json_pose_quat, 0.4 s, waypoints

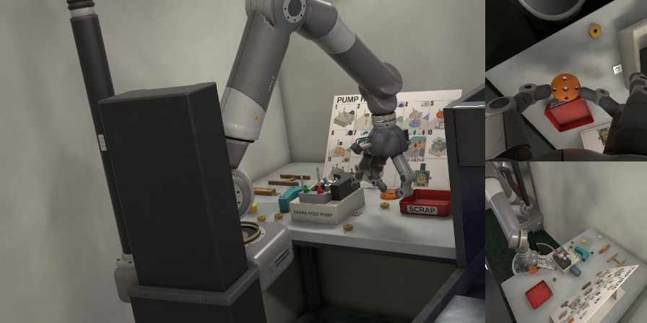R 485 -224 86, 0 1 -100, 62 79 1, 47, tips 0 -37 159, 30 115 164, 0 33 161, -30 125 157. Camera -987 -661 597, 84 48 -24, 46 -87 -16
{"arm": {"position": [0.485, -0.224, 0.086], "rotation": [0.004, -0.328, -0.945, -0.005], "gripper": 0.047, "thumb": [0.000, -0.037, 0.159], "index": [0.030, 0.115, 0.164], "middle": [0.000, 0.033, 0.161], "ring": [-0.030, 0.125, 0.157]}}

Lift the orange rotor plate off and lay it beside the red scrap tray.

{"arm": {"position": [0.481, -0.235, 0.023], "rotation": [-0.001, -0.284, -0.959, -0.001], "gripper": 0.032, "thumb": [0.000, -0.031, 0.157], "middle": [0.000, 0.025, 0.158]}}
